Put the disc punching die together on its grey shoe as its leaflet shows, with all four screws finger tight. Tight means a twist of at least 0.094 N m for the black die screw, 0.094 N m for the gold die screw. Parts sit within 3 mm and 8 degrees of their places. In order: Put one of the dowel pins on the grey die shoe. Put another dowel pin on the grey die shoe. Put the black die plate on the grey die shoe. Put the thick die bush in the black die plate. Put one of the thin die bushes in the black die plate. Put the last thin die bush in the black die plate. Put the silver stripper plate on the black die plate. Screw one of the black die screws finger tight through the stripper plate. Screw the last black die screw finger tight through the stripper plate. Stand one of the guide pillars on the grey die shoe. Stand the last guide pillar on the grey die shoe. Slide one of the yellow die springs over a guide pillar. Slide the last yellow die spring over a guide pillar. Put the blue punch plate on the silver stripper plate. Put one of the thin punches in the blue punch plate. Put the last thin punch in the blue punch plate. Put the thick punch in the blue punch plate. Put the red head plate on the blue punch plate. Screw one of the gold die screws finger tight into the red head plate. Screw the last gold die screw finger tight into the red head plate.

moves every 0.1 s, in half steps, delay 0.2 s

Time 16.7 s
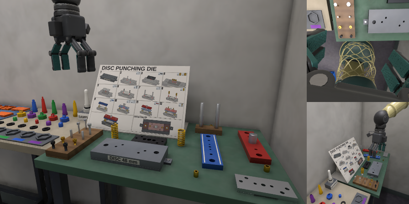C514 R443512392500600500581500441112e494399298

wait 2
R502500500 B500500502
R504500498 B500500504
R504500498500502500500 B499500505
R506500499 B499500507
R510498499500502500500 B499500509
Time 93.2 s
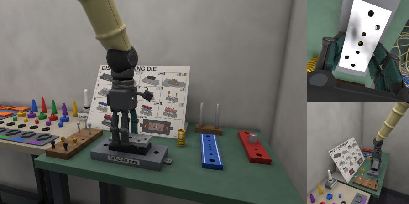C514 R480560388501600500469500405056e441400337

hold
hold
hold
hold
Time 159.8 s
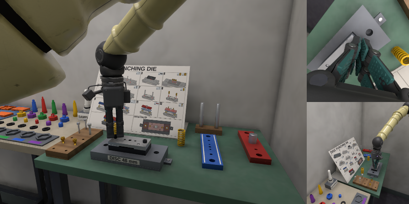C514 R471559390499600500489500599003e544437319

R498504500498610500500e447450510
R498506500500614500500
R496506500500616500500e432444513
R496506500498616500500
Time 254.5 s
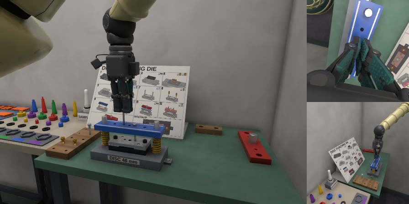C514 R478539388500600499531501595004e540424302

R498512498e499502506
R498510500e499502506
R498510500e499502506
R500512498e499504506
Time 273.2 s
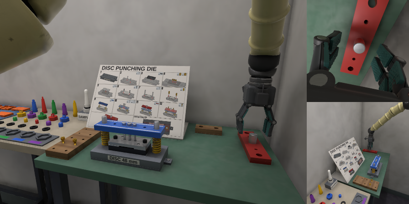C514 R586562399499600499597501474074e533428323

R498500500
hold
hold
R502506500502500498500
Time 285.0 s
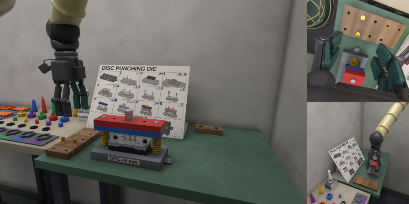C514 R436541397500600500531500595068e496405328

R500500500500500502500
hold
R500502500500500502463
R500510500
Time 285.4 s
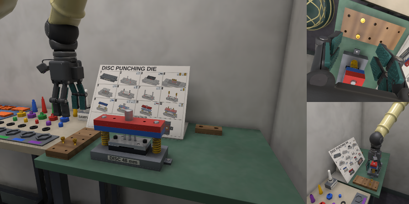C514 R436542397499600500531500595068e496405328

R500524500
R500544502
R500558500
R500562500
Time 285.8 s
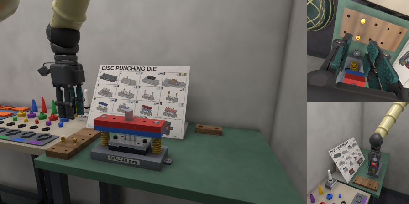C514 R436545397498600500531500595031e496406330

R500552500
R498538500
R500524498
R500514498
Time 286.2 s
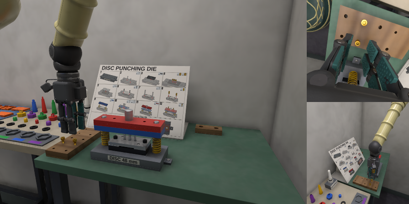C514 R436557397499600500531501595031e492409338

R500506500
hold
hold
R498508500
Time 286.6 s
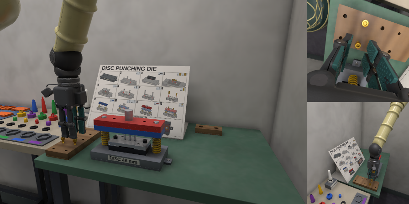C514 R436560397499600500531500595031e490410341

R498518500e498510516
R498524500e496512520
R500522500e492508517
R500516500e491506511
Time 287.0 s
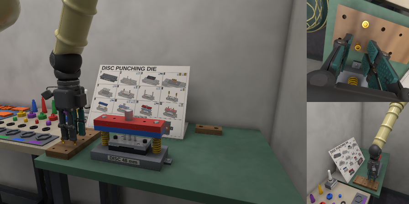C514 R436563397499600500531500595031e489411342

R498508500
hold
hold
R500500500
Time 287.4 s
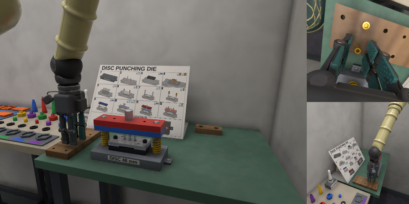C514 R436566397499600500531500595031e488412345

hold
hold
hold
R500500500500500500469
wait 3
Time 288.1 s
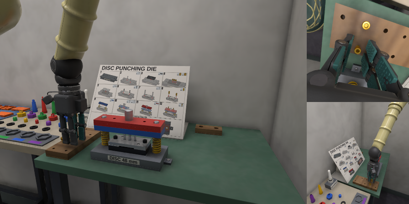C514 R436566397499600500531500595019e488412345

hold
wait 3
Re484492498
Re456480495
R498500498e436474495
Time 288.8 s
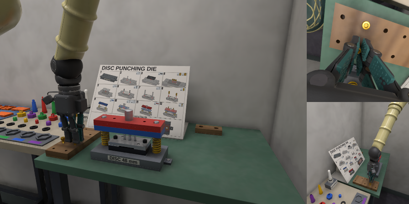C514 R436566397499600500531500595007e488412345

Re430474494
Re432478493
R500500500498500500500e434482493
Re436484495
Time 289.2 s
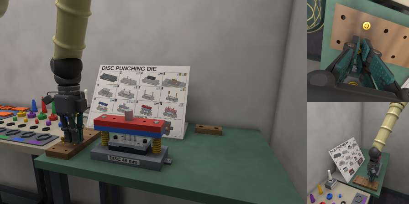C514 R436566397499600500531500595007e476408344

Re440486495
Re450490495
hold
hold
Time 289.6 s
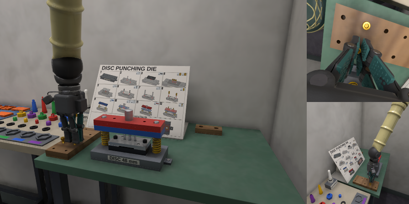C514 R436566397499600500531501595007e463404343

hold
R500496500
R498484500e496482502
R498468500e496466502
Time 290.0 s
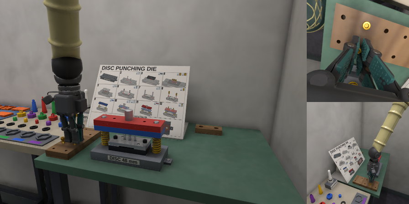C514 R436566397499600500531501595007e460403342

R500454500e500456498
R500448498e503454492
R500450498e503454492
R498456500e500458498
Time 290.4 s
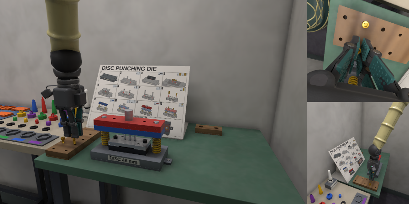C514 R436560397499600500531501595007e460398342

R498462500e500460502
R500460500e500460502
R500460500e500460502
R500460500e500460502
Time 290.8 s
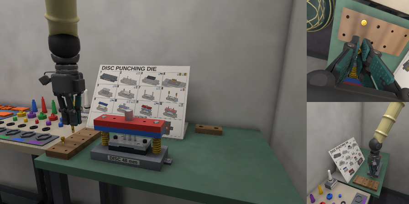C514 R436550397499600500531501595007e460388341

R500462500e500460502
R500466500e497462506
R500480500e495474510
Re497490506
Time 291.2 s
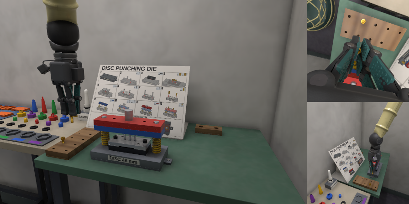C514 R436541397499600500531501595007e460379341

hold
hold
hold
hold
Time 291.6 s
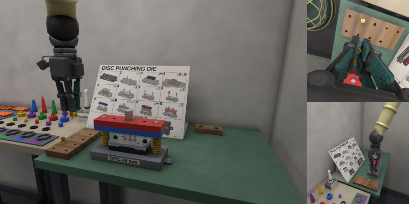C514 R436539397499600499531501595007e460376343

R508496497500490500500
R523490494500476500500
R543482489502456500500
R560478486502442500500
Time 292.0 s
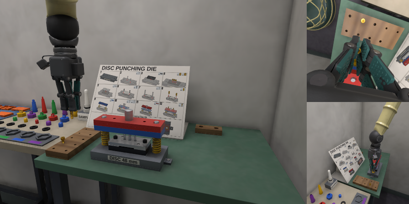C514 R437538397499600500528501596007e461376342

R566476485500434500500
R566476485500432500500
R566476485500432500500
R566474485500432500500
